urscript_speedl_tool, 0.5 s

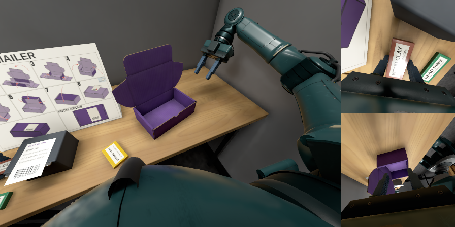R 135 241 449, -48 77 -42, 64 -2 -77, 50. L -538 381 114, 0 100 0, 46 0 -89, 50. Base. Head -16 48. Camera 398, 0 74 67, 100 0 0

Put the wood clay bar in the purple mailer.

speedl(in_tool([0.000, 0.000, 0.000, 0.00, 0.00, 0.00]), a=5) # right
rq_move(139) # right
speedl(in_tool([0.013, 0.003, -0.180, 0.00, 0.01, 0.04]), a=5) # left
rq_move(146) # left
set_base([0.000, 0.000, 0.000])
set_head([0.00, 0.00])
